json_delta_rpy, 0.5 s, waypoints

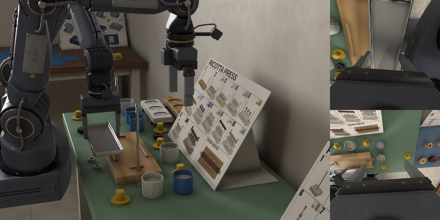R 428 -331 283, 0 0 -100, 0 -100 0, 110. L 274 -46 90, -1 1 -100, -100 0 1, 83. Base. Camera 61 -1455 645, 26 91 -32, 96 -28 0

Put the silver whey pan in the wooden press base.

{"right": {"position": {"x": 0.3, "y": 0.9, "z": -0.5}, "rotation": {"roll": 0.0, "pitch": -0.1, "yaw": 0.0}}, "left": {"position": {"x": 53.5, "y": -4.5, "z": -19.6}, "rotation": {"roll": -0.3, "pitch": -0.3, "yaw": 0.0}, "grip": 0.65}, "base": {"forward": -0.1, "left": 0.0, "turn_left": 0.0}}
